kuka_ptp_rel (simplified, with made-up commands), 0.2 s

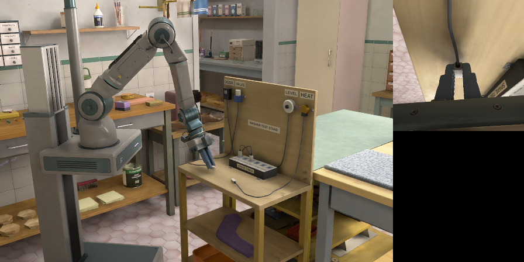R joints 0 40 20 132 -112 35 -26, 502 58 30, 43 -25 -87, 52 85 2, 11. Torso joints 442. Base. Camera 709 -1479 615, -16 95 -27, 99 16 -2

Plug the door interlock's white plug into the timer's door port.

PTP_REL {A1 3.32, A2 -3.41, A3 0.97, A4 -1.87, A5 5.23, A6 -4.73, A7 2.52}
GRIP(0.0)
